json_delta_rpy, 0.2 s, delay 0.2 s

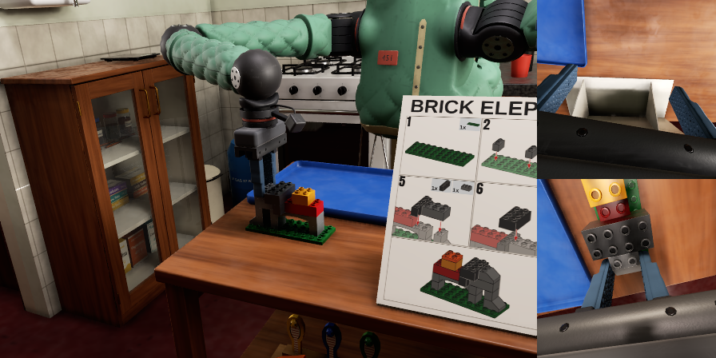R 829 13 83, 1 0 -100, 99 13 1, 30. L 581 468 318, 0 0 -100, 0 100 0, 110. Camera 1480 538 400, -74 -58 -34, -60 80 -7

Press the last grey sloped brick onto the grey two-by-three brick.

{"right": {"position": {"x": -0.3, "y": -0.2, "z": 0.4}, "grip": 0.41}, "left": {"position": {"x": -0.3, "y": -0.1, "z": 0.3}}}
